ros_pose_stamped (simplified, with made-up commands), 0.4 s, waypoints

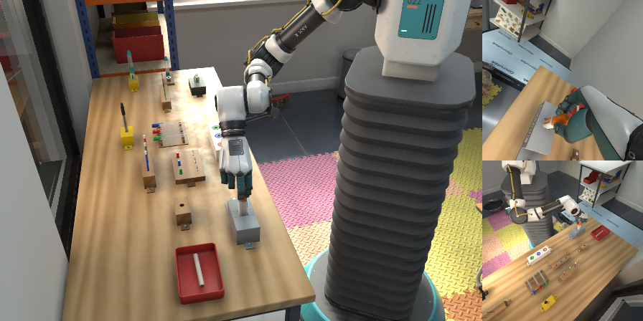R 414 -362 125, 0 1 -100, 88 47 1, 13, tips 15 30 124, 23 57 125, 6 59 126, -10 40 60, -21 40 54. Base. Camera 1201 -44 804, -76 -31 -57, -37 93 -1
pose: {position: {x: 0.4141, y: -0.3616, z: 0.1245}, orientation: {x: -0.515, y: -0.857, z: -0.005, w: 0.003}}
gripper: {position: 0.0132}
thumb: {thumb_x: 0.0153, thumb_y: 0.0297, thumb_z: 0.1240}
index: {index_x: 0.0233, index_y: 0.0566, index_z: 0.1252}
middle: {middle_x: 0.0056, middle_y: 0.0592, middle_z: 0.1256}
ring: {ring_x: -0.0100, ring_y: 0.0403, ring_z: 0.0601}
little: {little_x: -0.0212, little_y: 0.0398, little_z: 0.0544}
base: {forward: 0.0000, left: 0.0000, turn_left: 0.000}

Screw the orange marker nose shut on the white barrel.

pose: {position: {x: 0.4145, y: -0.3630, z: 0.1255}, orientation: {x: -0.808, y: -0.589, z: -0.005, w: -0.002}}
gripper: {position: 0.0004}
thumb: {thumb_x: 0.0171, thumb_y: 0.0472, thumb_z: 0.1182}
index: {index_x: 0.0215, index_y: 0.0478, index_z: 0.1220}
middle: {middle_x: 0.0057, middle_y: 0.0491, middle_z: 0.1212}
ring: {ring_x: -0.0100, ring_y: 0.0413, ring_z: 0.0571}
little: {little_x: -0.0209, little_y: 0.0400, little_z: 0.0534}
